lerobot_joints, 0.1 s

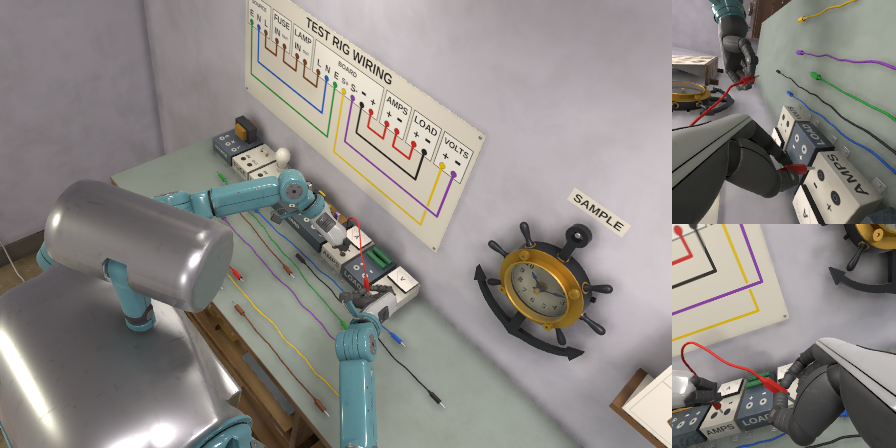R joints 39 22 -47 104 7 -48 104, 580 -11 139, 33 80 -50, 92 -38 0, 0, tips 17 35 106, 19 57 108, 6 44 65. L joints 59 27 -44 73 73 -58 -79, 648 146 104, 55 -1 -83, 0 100 -1, 0, tips 15 -38 124, 16 -59 125, 7 -45 63. Torso joints 297. Base. Camera -49 -419 1136, 52 44 -73, 74 -65 13
{"right_j1.pos": 38.8, "right_j2.pos": 22.3, "right_j3.pos": -46.8, "right_j4.pos": 104.2, "right_j5.pos": 7.3, "right_j6.pos": -48.4, "right_j7.pos": 103.7, "right_grip.pos": 0, "right_thumb_x.pos": 17.5, "right_thumb_y.pos": 35.0, "right_thumb_z.pos": 106.4, "right_index_x.pos": 18.8, "right_index_y.pos": 56.5, "right_index_z.pos": 108.4, "right_middle_x.pos": 6.4, "right_middle_y.pos": 44.4, "right_middle_z.pos": 64.7, "left_j1.pos": 59.2, "left_j2.pos": 27.1, "left_j3.pos": -43.6, "left_j4.pos": 72.9, "left_j5.pos": 72.8, "left_j6.pos": -58.0, "left_j7.pos": -78.8, "left_grip.pos": 0, "left_thumb_x.pos": 14.6, "left_thumb_y.pos": -38.1, "left_thumb_z.pos": 124.1, "left_index_x.pos": 15.7, "left_index_y.pos": -59.0, "left_index_z.pos": 125.5, "left_middle_x.pos": 6.6, "left_middle_y.pos": -44.9, "left_middle_z.pos": 62.8, "t1.pos": 296.9, "forward.pos": 0.0, "left.pos": 0.0, "turn_left.pos": 0.0}

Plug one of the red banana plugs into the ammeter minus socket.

{"right_j1.pos": 38.0, "right_j2.pos": 20.9, "right_j3.pos": -46.2, "right_j4.pos": 101.9, "right_j5.pos": 4.6, "right_j6.pos": -47.8, "right_j7.pos": 104.5, "right_grip.pos": 0, "right_thumb_x.pos": 17.6, "right_thumb_y.pos": 38.3, "right_thumb_z.pos": 104.9, "right_index_x.pos": 19.4, "right_index_y.pos": 53.7, "right_index_z.pos": 106.4, "right_middle_x.pos": 6.4, "right_middle_y.pos": 44.5, "right_middle_z.pos": 64.8, "left_j1.pos": 60.3, "left_j2.pos": 25.2, "left_j3.pos": -43.6, "left_j4.pos": 68.5, "left_j5.pos": 73.3, "left_j6.pos": -57.3, "left_j7.pos": -81.5, "left_grip.pos": 0, "left_thumb_x.pos": 16.0, "left_thumb_y.pos": -50.7, "left_thumb_z.pos": 119.6, "left_index_x.pos": 17.7, "left_index_y.pos": -45.9, "left_index_z.pos": 121.2, "left_middle_x.pos": 6.6, "left_middle_y.pos": -44.4, "left_middle_z.pos": 63.4, "t1.pos": 297.0, "forward.pos": -0.1, "left.pos": 0.1, "turn_left.pos": 0.0}
